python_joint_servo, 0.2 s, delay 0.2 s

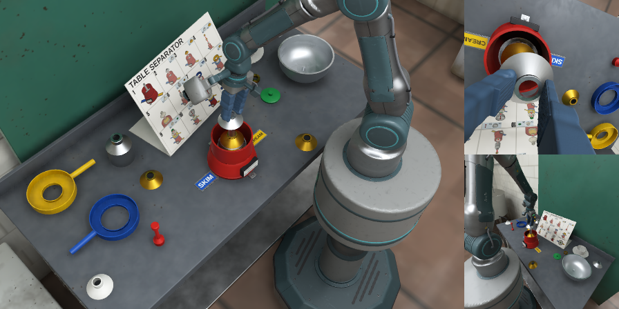R joints -9 14 124 19 38 10, 457 114 255, 6 21 -98, 27 94 22, 32. Torso joints 223. Base. Camera -31 943 1442, 28 -49 -82, -87 -49 0
arm.servo_j([-0.149, 0.246, 2.173, 0.334, 0.656, 0.170])
arm.gripper.move(0.032)
torso.move(0.223)
base.move(0.000, 0.000, 0.000)

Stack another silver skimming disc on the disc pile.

arm.servo_j([-0.128, 0.296, 2.198, 0.355, 0.588, 0.118])
arm.gripper.move(0.028)
